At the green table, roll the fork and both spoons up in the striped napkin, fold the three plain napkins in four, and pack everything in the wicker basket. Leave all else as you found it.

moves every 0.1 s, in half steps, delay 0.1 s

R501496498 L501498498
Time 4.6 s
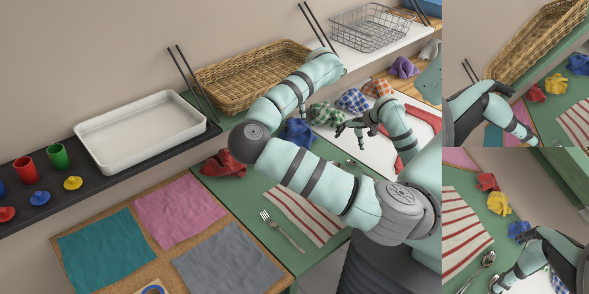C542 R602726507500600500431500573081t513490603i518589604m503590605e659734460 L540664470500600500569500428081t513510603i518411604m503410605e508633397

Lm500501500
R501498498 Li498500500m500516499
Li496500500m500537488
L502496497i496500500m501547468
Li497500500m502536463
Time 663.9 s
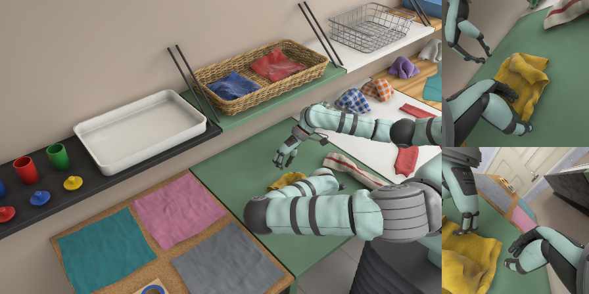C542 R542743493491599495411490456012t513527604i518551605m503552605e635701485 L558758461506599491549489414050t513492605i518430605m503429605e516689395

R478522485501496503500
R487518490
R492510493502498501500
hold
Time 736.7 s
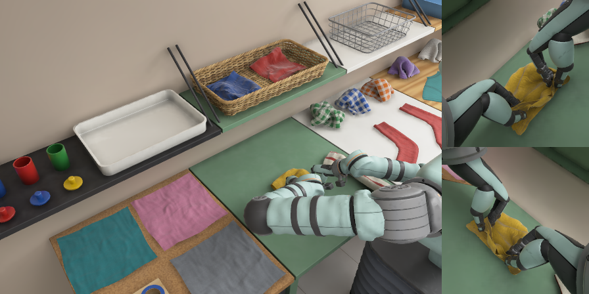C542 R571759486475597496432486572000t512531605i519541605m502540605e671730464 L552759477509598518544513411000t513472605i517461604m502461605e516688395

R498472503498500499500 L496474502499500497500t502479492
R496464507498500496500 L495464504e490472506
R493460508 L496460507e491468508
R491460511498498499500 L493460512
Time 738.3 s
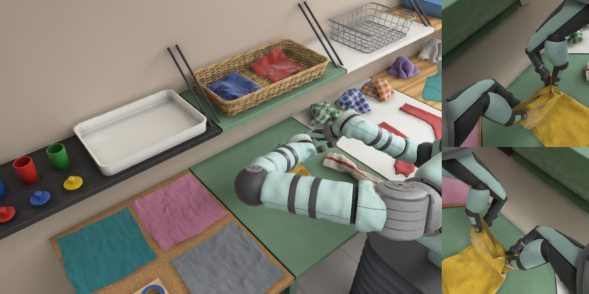C542 R563728497478597493431489572000t511531605i519541605m502540605e656720478 L545727486511598517544510411000t513472605i518461604m502462605e511665398

R504458493e492484518 L507458492e496476495
R504456493502500501500e492482521 L509456489502500501500e495476493
R507458492502500501500e492484521 L508460486503500502500e495478493
R506456490502500504500e493486517 L508458486
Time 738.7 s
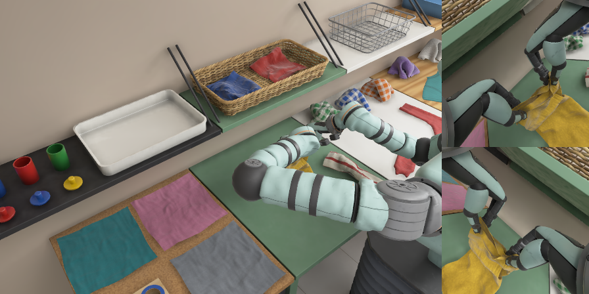C542 R563719496477597494432488572000t511531605i519541605m502540605e654717481 L546719484510598519544513411000t513472605i518461604m502462605e510659396

R506458490 L511458485502500501500
R509458489502500501500 L510458487
R510460487503500502500 L511460485503500502500
R509460484503500502500 L511460485
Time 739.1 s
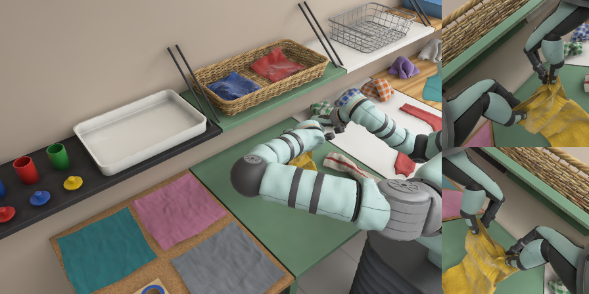C542 R565710494475597496432485572000t511531605i519541605m502540605e652715482 L548710481509597521544515411000t513472605i518461604m502462605e509654394

R512460484502500504500e493486512 L512460484503500502500
R512460484502500504500e499478525 L512460484503500502500
R512460484503500502500e494482518 L512460484503500502500
R512460484503500502500 L511460485503500502500
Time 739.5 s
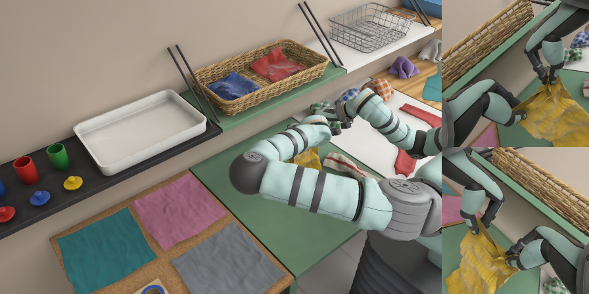C542 R567702490473596499432482571000t511531605i519541605m502540605e650712485 L550702478508597524544518412000t513472605i518461604m502462605e508649392

R511460485502500504500 L511460485503500502500
R510460487502500504500 L510460487503500502500
R507458488503500502500e486480513 L507458488503500502500
R506458490503500502500e489468526 L506458490503500502500
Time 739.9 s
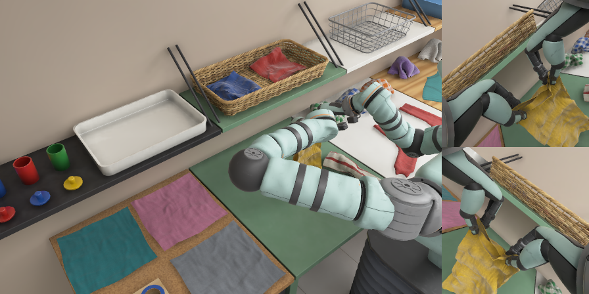C542 R568694488471596500433479571000t511531605i519541605m502540605e648711484 L551694476506596526544521412000t513472605i518461604m502462605e508646390

R507458492e488472521 L507458492
R507462492502500501500 L506462494502500501500
R504466493 L506466494503500502500
R503474495501500503500e491486508 L503474495
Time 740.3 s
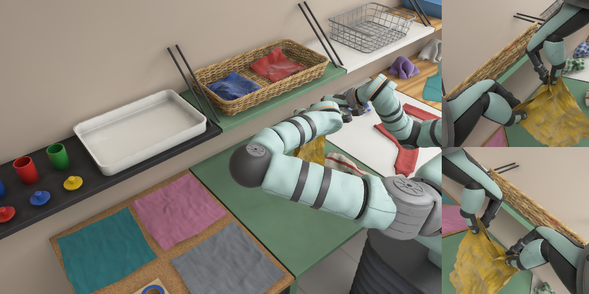C542 R569685486470595502433477571000t511531605i519541605m502540605e643705488 L552685474505596528543523413000t513472605i518461604m502462605e509640387

R502482497e500484516 L502482497
hold
hold
hold
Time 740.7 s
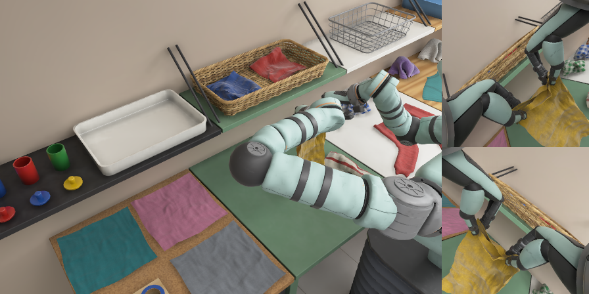C542 R569683486469595502433476571000t511531605i519541605m502540605e643703489 L552683474505596529543524413000t513472605i518461604m502462605e509639387

R504496498
hold
hold
L503496499
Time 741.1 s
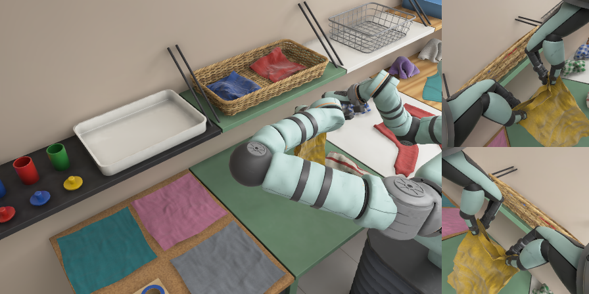C542 R569683486469595502433476571000t511531605i519541605m502540605e643703489 L552683474505596529543524413000t513472605i518461604m502462605e509639387

hold
hold
hold
hold
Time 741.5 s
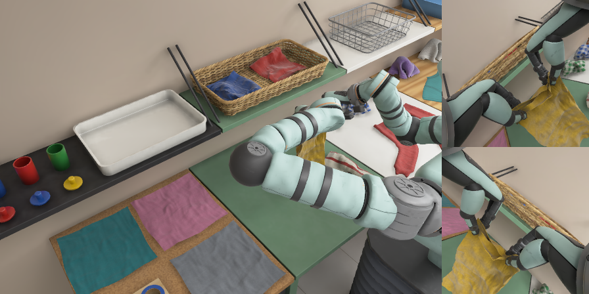C542 R569683486469595502433476571000t511531605i519541605m502540605e643703489 L552683474505596529543524413000t513472605i518461604m502462605e509639387

hold
hold
hold
hold
